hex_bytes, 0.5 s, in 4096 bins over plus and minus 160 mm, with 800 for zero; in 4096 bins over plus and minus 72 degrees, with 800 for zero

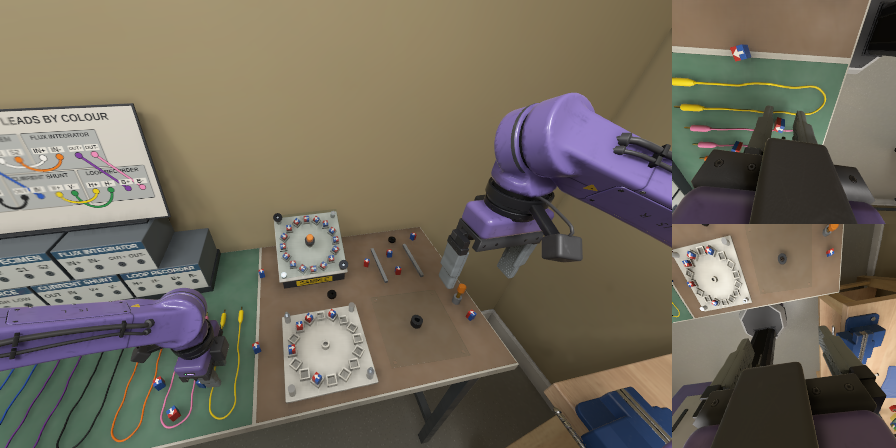R 222 311 275, 0 100 0, 98 0 20, 94. L -257 593 245, 1 100 0, 7 0 -100, 31. Base. Camera 653, 0 62 79, 100 0 0

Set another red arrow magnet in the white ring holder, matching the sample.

8008008008008008000006EC81283B7FF8018C9AC1800800800
